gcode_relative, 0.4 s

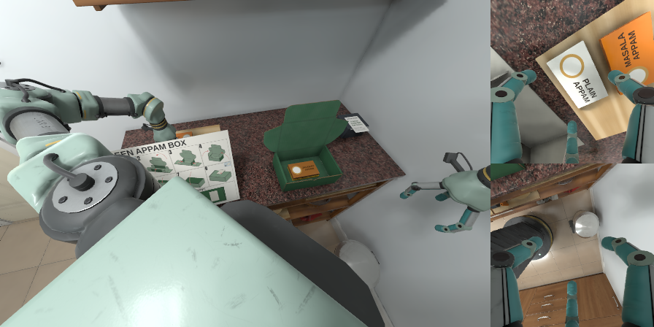R 533 -274 1028, 0 0 -100, 6 -100 1, 101, tips 0 -59 147, 51 29 147, -51 29 146. L 266 606 891, 0 0 -100, 63 77 0, 121, tips 0 68 146, 59 -34 147, -59 -34 147. Base. Head 37 55. Camera 82 45 1485, 45 34 -82, 61 -79 0

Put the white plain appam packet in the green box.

T1 G91 G1 X0.0 Y0.0 Z0.0 A0.0 B0.0 C0.0 S101.8
T2 G91 G1 X-0.2 Y-0.9 Z-30.7
